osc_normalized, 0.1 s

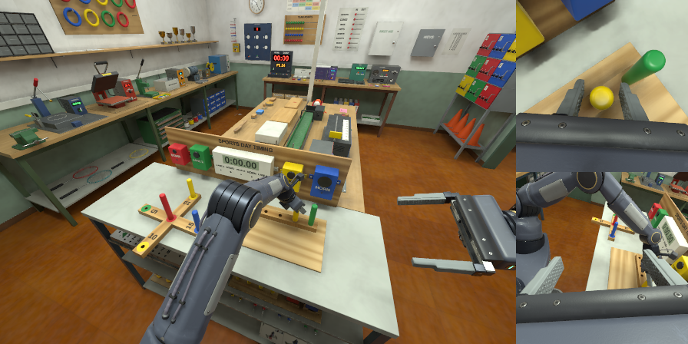R 344 -229 430, 14 93 -35, 95 -3 30, 110. L 679 -52 113, 38 -44 -81, -76 -65 0, 48. Base. Camera 59 14 734, 80 15 -59, 18 -98 0

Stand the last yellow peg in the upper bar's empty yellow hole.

[0.000, 0.000, 0.000, 0.000, 0.000, 0.000, -1.00, -0.002, 0.002, 0.001, 0.002, 0.003, 0.000, 0.86, 0.000, 0.000, 0.000]
